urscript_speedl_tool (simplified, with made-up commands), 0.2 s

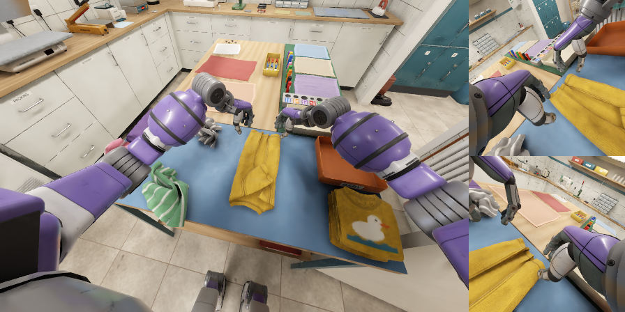R 182 439 453, -19 98 8, -18 -11 98, 35, tips 15 22 124, 21 72 125, 4 71 125, -13 72 122. L 36 410 441, 12 99 -5, -65 4 -76, 34, tips 15 -22 124, 21 -71 125, 4 -71 125, -13 -72 122. Base. Camera 501, 0 80 60, 100 0 0

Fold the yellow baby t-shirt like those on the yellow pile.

right: speedl(in_tool([-0.019, -0.010, 0.037, 0.15, -0.04, 0.46]), a=5)
right: rq_move(163)
right: set_thumb([0.000, 0.000, 0.000])
right: set_index([0.000, 0.000, 0.000])
right: set_middle([0.000, 0.000, 0.000])
right: set_ring([0.000, 0.000, 0.000])
left: speedl(in_tool([0.011, -0.083, 0.038, 0.05, 0.06, -0.29]), a=5)
left: rq_move(165)
left: set_thumb([0.000, 0.000, 0.000])
left: set_index([0.000, 0.000, 0.000])
left: set_middle([0.000, 0.000, 0.000])
left: set_ring([0.000, 0.000, 0.000])
set_base([0.000, 0.000, 0.00])
